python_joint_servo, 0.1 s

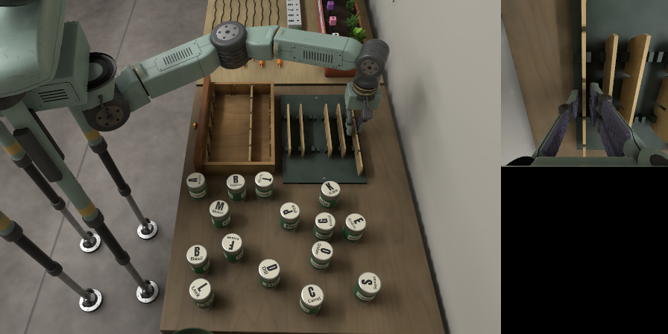R joints -19 98 91 52 83 94 70, 894 -83 48, 0 0 -100, -98 22 0, 18. Torso joints 563. Base. Camera 481 -780 930, 8 57 -82, 98 -19 -3
arm.servo_j([-0.335, 1.715, 1.588, 0.912, 1.450, 1.643, 1.213])
arm.gripper.move(0.018)
torso.move(0.563)
base.move(0.000, 0.000, 0.000)

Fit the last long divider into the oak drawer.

arm.servo_j([-0.332, 1.711, 1.589, 0.904, 1.450, 1.642, 1.214])
arm.gripper.move(0.000)
